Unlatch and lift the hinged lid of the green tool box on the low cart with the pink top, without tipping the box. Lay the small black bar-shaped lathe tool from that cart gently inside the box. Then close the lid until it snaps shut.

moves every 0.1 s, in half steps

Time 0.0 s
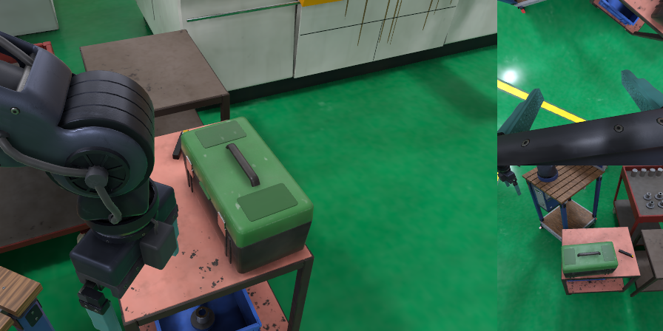C544 R473615317500600500538500593110e362500299

hold
R504508512502502499500
R512522529504502495496
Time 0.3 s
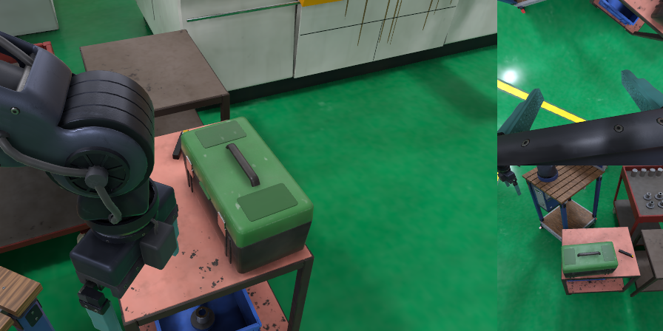C544 R473615317500600500538500593110e363500299

R522544556504506489500
R533564580506508485494
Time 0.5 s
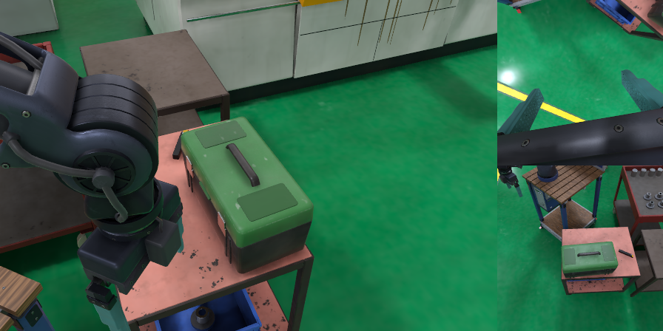C544 R474617319501600501539499592110e364500300

R539578601508510481500
R542584611510512480497
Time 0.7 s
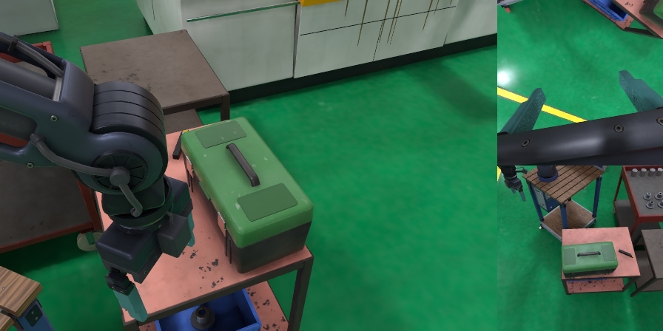C544 R478624328507600503541494591104e369502302

R539586614511514479500
R536586616511514479500
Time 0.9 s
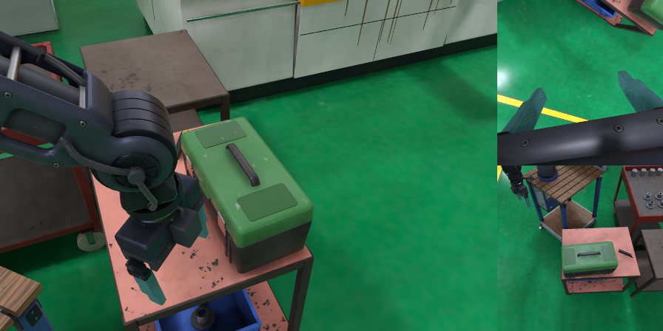C544 R481631337513599505544489589101e374503305

R528588617511514479500
R524588617511516479495
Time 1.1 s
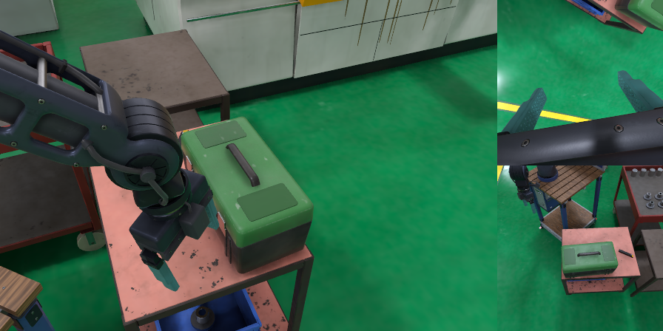C544 R484639347519598508547484587101e379505308

R520588618514518479500
R517588618514518479497
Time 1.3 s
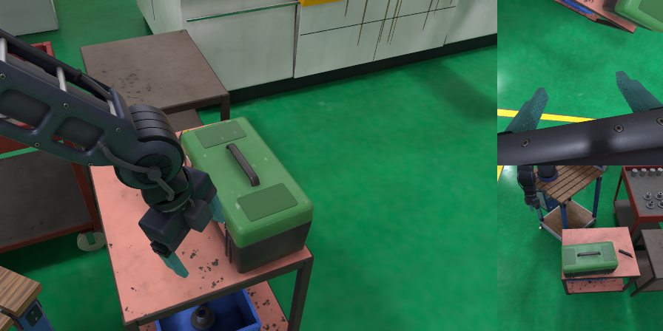C544 R486646357525596510550478584096e383508314

R512588619516518478500
R508588617515518476500
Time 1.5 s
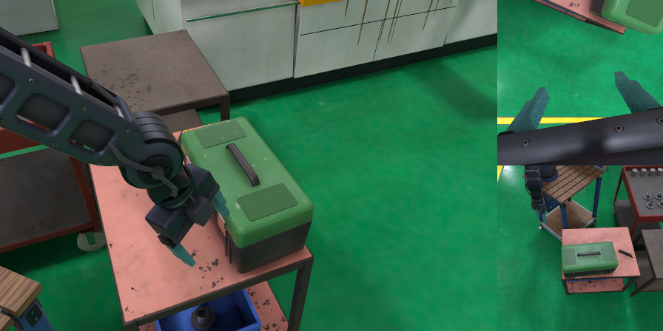C544 R487653366531594513553472580093e387511320

R503586616515520476500
R499582611515520476500
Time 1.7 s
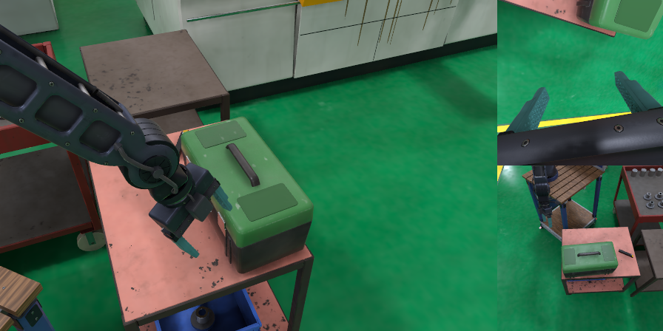C544 R487661376538591515555465576093e389514330

R496578606517520477497
R493572600517518477500
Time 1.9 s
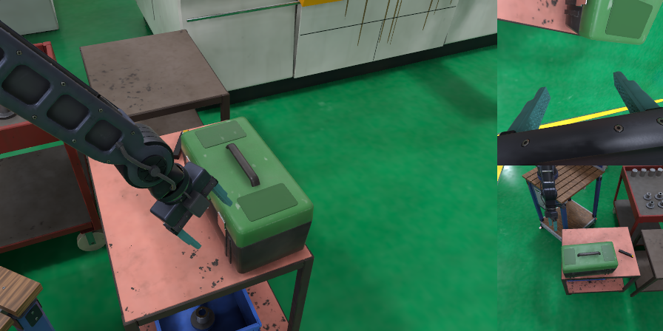C544 R487667385544588516557458571090e389519342

R491568594517516477500
R487570598519516475500
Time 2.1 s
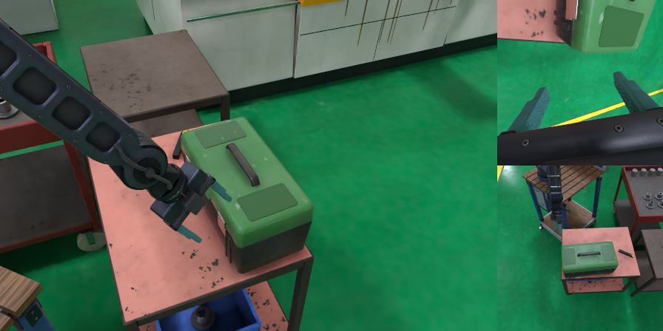C544 R486673393551584518558451565090e387523354

R481574605523518470500
R476576611527518467500e435600672
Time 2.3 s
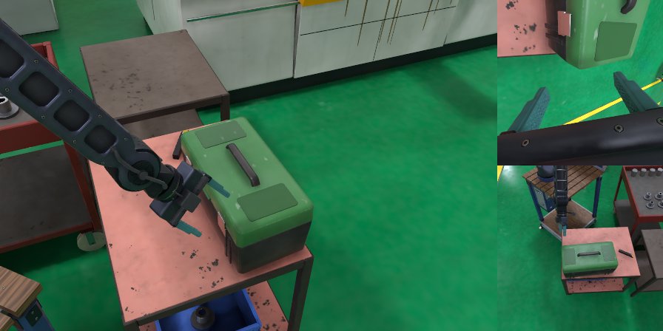C544 R485679401558579521557443559090e384530367

R472572612531518464500
R468564607533516465500
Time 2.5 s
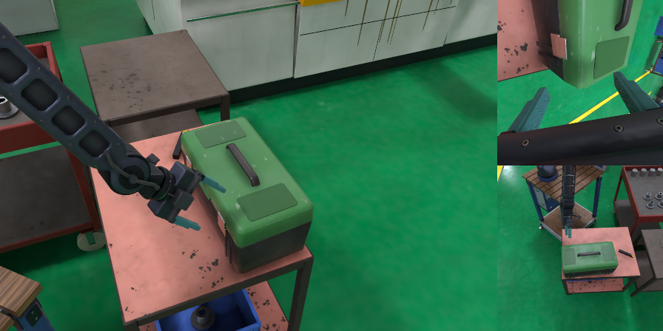C544 R483686411566571524554433551090e378538381

R463556601535512463500
R460548593537508462500e444602608
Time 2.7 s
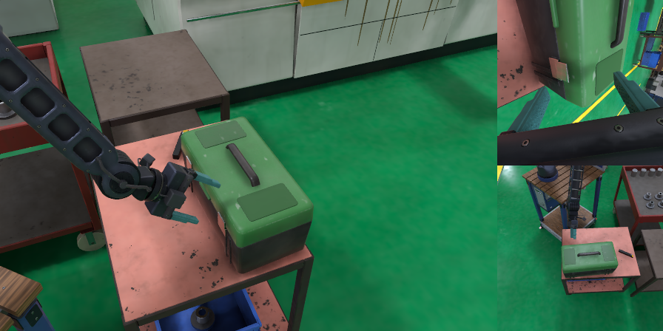C544 R480691420574562527549423542090e373547392

R457540585538504464500e451600595
R453532581539502465500
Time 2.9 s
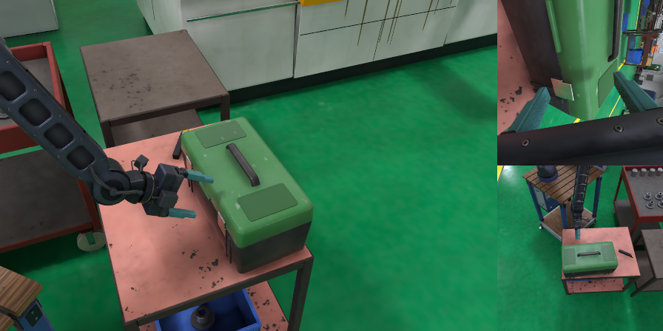C544 R477694427580550532541415533090e369555400

R451524575540498467500
R456518564534496472500
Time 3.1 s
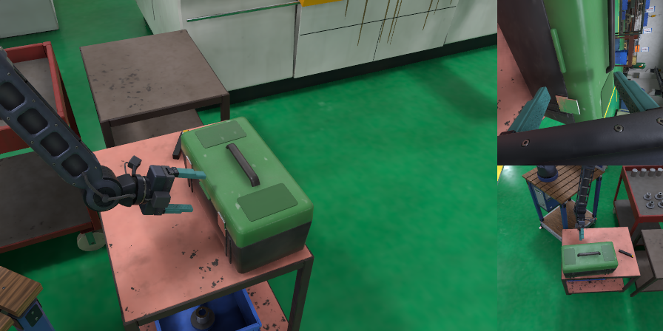C544 R473696433584539537532408522090e365563406

R464514548527496477500
R476508531518496484500
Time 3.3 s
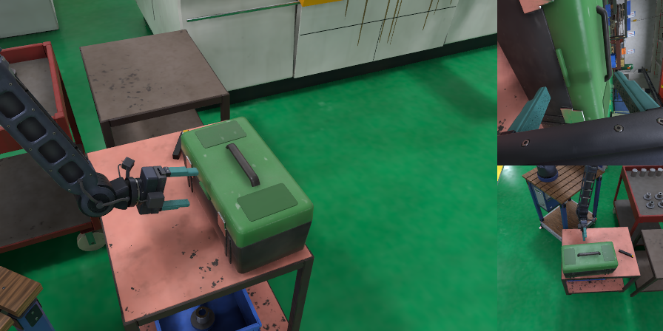C544 R469698438586529541525404515090e364568409

hold
R496500505
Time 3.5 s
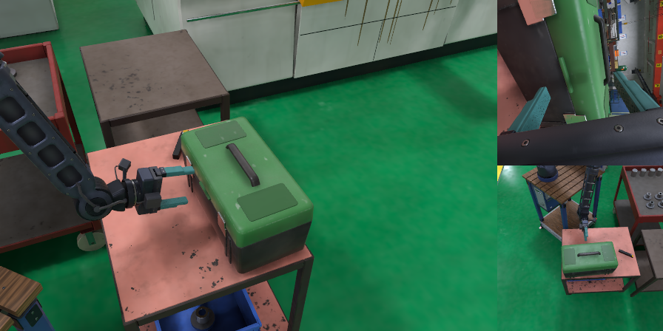C544 R468698440587525543522403511090e363571411

hold
hold
